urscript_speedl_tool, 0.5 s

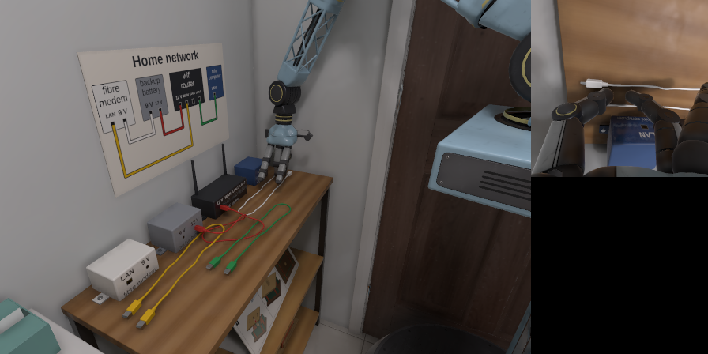R 48 455 1007, -4 99 -9, -35 -10 -93, 18, tips 0 -22 176, 30 125 157, 0 20 178, -30 125 157. Camera 483, -1 43 90, 100 2 0

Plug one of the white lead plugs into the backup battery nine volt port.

speedl(in_tool([0.095, 0.018, 0.002, 0.00, 0.00, 0.00]), a=5)
rq_move(225)
set_thumb([0.000, 0.000, 0.000])
set_index([0.000, 0.000, 0.000])
set_middle([0.000, 0.000, 0.000])
set_ring([0.000, 0.000, 0.000])
